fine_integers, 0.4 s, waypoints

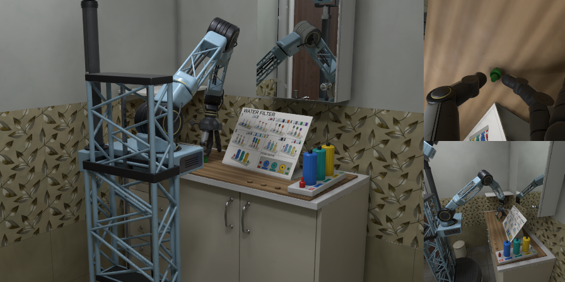R 672 213 921, -19 2 -98, 94 27 -18, 26, tips 0 -26 176, 30 123 158, 0 23 178, -30 125 156. Base. Camera -1356 -1179 1493, 81 54 -20, 56 -83 0
67203,21307,92094,-17936,-23679,1538,2614,0,-2595,17568,3034,12324,15837,0,2348,17787,-3034,12524,15643,0,0,0

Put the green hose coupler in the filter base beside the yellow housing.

67232,21270,91603,-17951,-23692,1508,2487,0,-2560,17528,3034,12498,15670,0,2248,17787,-3034,12546,15680,23,0,3
